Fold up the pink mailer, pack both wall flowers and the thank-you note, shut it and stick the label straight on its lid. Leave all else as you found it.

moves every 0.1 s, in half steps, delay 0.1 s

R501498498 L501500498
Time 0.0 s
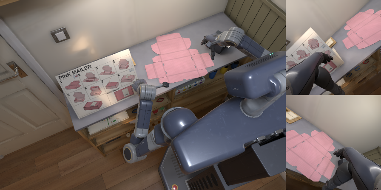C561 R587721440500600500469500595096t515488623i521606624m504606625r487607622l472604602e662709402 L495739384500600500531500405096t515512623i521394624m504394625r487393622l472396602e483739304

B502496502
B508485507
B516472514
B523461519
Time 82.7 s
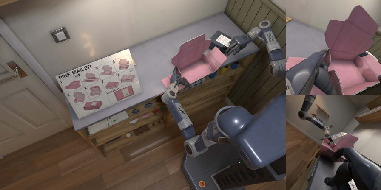C561 R640762467454587481420450468063t515508625i524585625m507586625r490540566l479539560e686734414 L561771428582544538545494411096t504527615i520361602m505460564r490462559l480462556e560759314

hold
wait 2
R498500499
R497500498
hold
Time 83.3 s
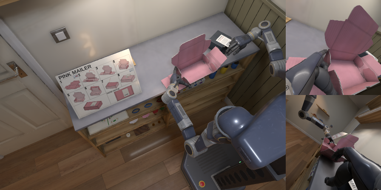C561 R640762467454587482420450468063t515508625i524585625m507586625r490540566l479539560e686734413 L561771428582544538545494411096t504527615i520361602m505460564r490462559l480462556e560759314

hold
Lt510500502i505502502l499501499
Lt526495504i511506506l499501498
Li511509508l500501497
Lt523497502i510512510l500500497
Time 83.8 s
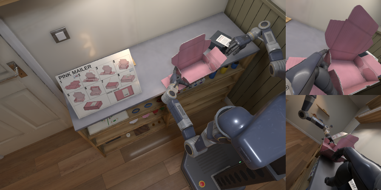C561 R640762466454587482420450468063t515508625i524585625m507586625r490540566l479539560e686734413 L561772428582544537544494411096t509525617i523361602m505460564r491462559l480463554e559759314

Lt519496501i509512509l501499499
Lt518497500i505511508l501498502
Lt520497498i500506504l501498505
hold
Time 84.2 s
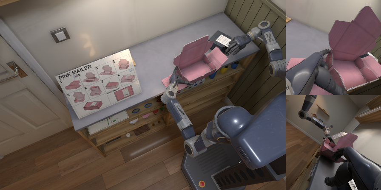C561 R640762466454587482420450468063t515508625i524585625m507586625r490540566l479539560e686734413 L560771428582543538544494410096t530525617i531368608m505460564r491463558l481462552e559759314

hold
hold
Lt501497501i495493494l497501502
Li492492493l497501503
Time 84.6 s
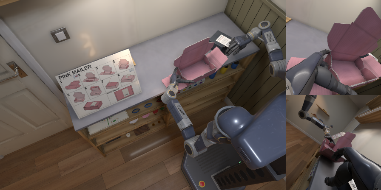C561 R640762466454587482420450468063t515508625i524585625m507586625r490540566l479539560e686734413 L560771428582544538544494411095t546525615i528370609m505460564r491462560l481461553e559759314

Li490491492l497501504
Lt497498502l497501504
Li500499500l499500504
Li508505505l500498503
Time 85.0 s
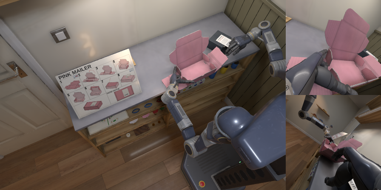C561 R640762466454587482420450468063t515508625i524585625m507586625r490540566l479539560e686734413 L561772428582544537544493411096t547524614i518359600m505460564r490463559l478463555e559759314

hold
R499494497 Ll501498498
R498466492502510492500 Lt497497502l501499497
R496436486504520484500e517528470 Ll501499497
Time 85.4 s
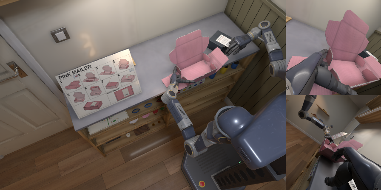C561 R640762466454587482420450468063t515508625i524585625m507586625r490540566l479539560e686734413 L561772428582543538545493411096t546525615i521361602m505460564r490462559l479462555e560759314

R486434480505528480500 Li504502502l502499498
R471450474505530480500 Lt497496503l502500500
R459464472504532481500 Ll501501502
R452472470501532482500
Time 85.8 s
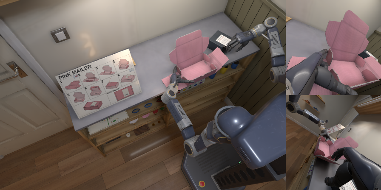C561 R637750463464593493409463483063t515508625i524585625m507586625r490540566l479539560e687741406 L560771429582543537544493411096t547525614i522361602m505460564r491462558l481461552e559759314

R443482470501532482500
R437490469501532482500
R428500468498534483500
R419510468497534485500
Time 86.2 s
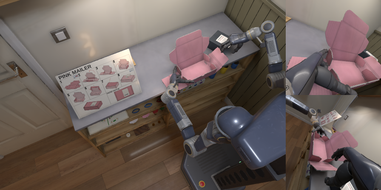C561 R627746458475597500403475503063t515508625i524585625m507586625r490540566l479539560e684746401 L561771429582543537544493410096t546524615i522361602m505460564r491463559l481462553e559759314

R413516467497534485500
R411518466496534484500
R411522466496532484500
R410526467495532485500
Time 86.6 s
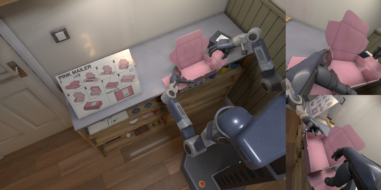C561 R607749450490599502406490531063t515508625i524585625m507586625r490540566l479539560e676749398 L561771428582543537544493410096t546524615i522361602m505460564r491463559l481462553e559759314

R416538473495528488500
R425556478497522494500
R441570482498516496500
R456578489500510500500e492512477
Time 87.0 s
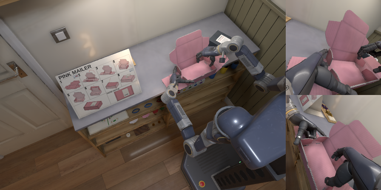C561 R589758444499600500414499550063t515508625i524585625m507586625r490540566l479539560e667749398 L561771428582543537544493410096t546524615i522361602m505460564r491463559l481462553e559759314

R474572492
R493558496500502500500
R501544498 L489498491495510497500
R502534501 L468478484489520499500e434480515
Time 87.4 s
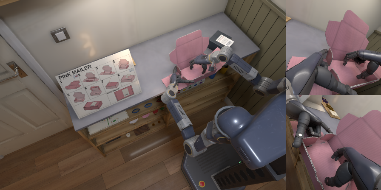C561 R583773442500600499416500554063t515508625i524585625m507586625r490540566l479539560e667751394 L561771428582543537544493410096t546524615i522361602m505460564r491463559l481462553e559759314

R503524499500500500500 L448472482489526503500l498500501e415470520
R504524498 L439482481490528510500i502501501e413462527
Rt499502500 L443492486492530518500i501501501
Rm500503501 L450496490493530521500
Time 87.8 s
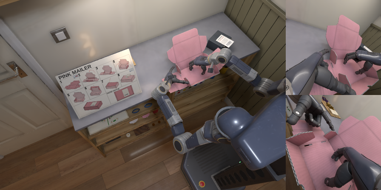C561 R582775443499600500416499555063t515506624i524585625m507584625r490540566l479539560e667752393 L551767424585549519528487405094t544521617i526363604m505460564r490463559l479462554e543753318

Rt500503500 L457496494494530522500
Rt499504500i500501501m499504501 L462496499494530522500l501500500
L465498501496530523500
Rm499505502 L467500502496528523500
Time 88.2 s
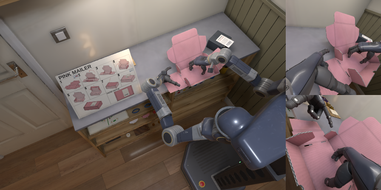C561 R582775443499600500416499555063t515506624i524585625m506584625r490540566l479539560e667752393 L541767422578562497508485401094t544521617i526364605m505460564r490463559l479462554e530744326

Rt500505500 L468500504498528524500
L468500507499528522500
Rm500505501 L468500507501528523500
Rt500506501 L467500509501528523500
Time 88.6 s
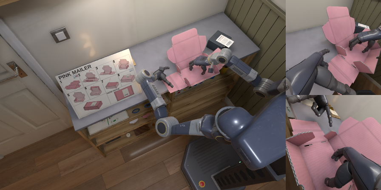C561 R582774443499600501416498555064t515506624i524585626m506585625r490540566l479539560e667752392 L533768422564575480490483402094t544521617i526364605m505460564r490463559l479462554e523734335

L469500510502530524500
Rm501505501 L471498511503530523500
Rt500506500 L480500507503520515500
Rt499507500 L493500505
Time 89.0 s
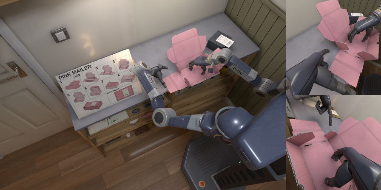C561 R582774443499600500416499555063t515507625i524585626m506585625r490540566l479539560e667752393 L525768423544584470471482406094t544521617i526364605m505460564r490463559l479462554e520725343

Rt499507500i500501499m501506501
hold
Rt499507500 Lt498500501i499498498
Lt477508499i501493492
Lt475510497i501493492
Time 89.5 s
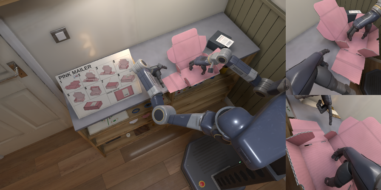C561 R582774443499600500416499555064t515507624i524586625m506585625r490540566l479539560e667752393 L524768423541586469468481407094t544521617i526364605m505460564r490463559l479462554e520724345

Rt499508500i500499501 Lt479509496
Rm500505502 L500500500t490507496i500498498
hold
hold
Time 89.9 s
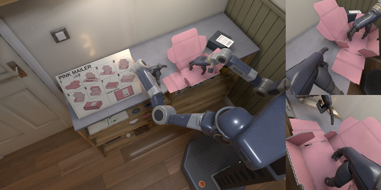C561 R583774443499600500416499555063t515507624i524586625m506585625r490540566l479539560e667752393 L524768423541586469468481407096t519531614i527357597m505460564r490463559l479462554e519724345

Rm500506502
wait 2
Rt498509500 L535516511504496493500e507518492
Ri500499499 L569530521507490483500e520538486
L571532520506484478500
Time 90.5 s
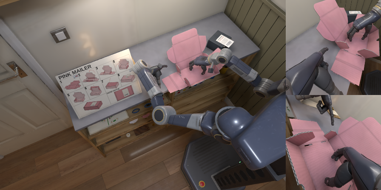C561 R582774443499600501416499555063t515507624i524586626m506585625r490540566l479539560e667752392 L526769424543585471469483406096t517529616i527357597m505460564r490463559l479462554e520725344

L560524520503478479500
Ri500501500 L551516520501484487500
L546508517501492494500
Rt499510500 L545500502504488493500
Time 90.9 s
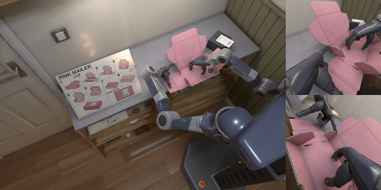C561 R582774443499600501416499555063t515507624i524585625m506585625r490540566l479539560e667752392 L541774429558579479479489403096t517529616i527357597m505460564r490463559l479462554e526734341

L543494490509480489500
L538496485512476486500i502500500
Rm501507501 L536502486515474486500i506501501
L535504490517472487500i509501501
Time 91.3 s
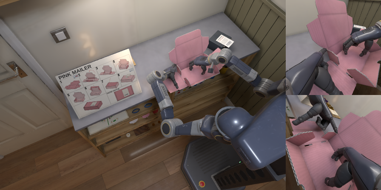C561 R582774443499600501416499555063t515507624i524586625m506585625r490540566l479539560e667752392 L549773428565575492493496400096t517529616i524356596m505460564r490463559l479462554e531743332

L536504493516472488500i511502501
L535504495512470491500i511502501e564540449
L538502499509470492500i510501500
L537500503509470489500
